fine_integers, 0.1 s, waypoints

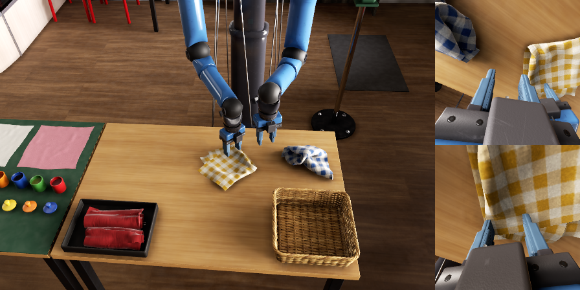R 383 -2 19, 0 -1 -100, 73 -68 0, 49. L 413 132 126, 0 0 -100, 44 -90 0, 40. Base. Camera 1449 165 1156, -68 -15 -72, -18 98 -3
38292,-170,1881,28764,12505,-17,4927,41287,13234,12608,30573,7104,-3,4050,0,0,0

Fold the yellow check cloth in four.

38247,-39,1771,28744,12618,26,4227,41340,13229,12644,30573,7102,-2,4050,3,-6,-4
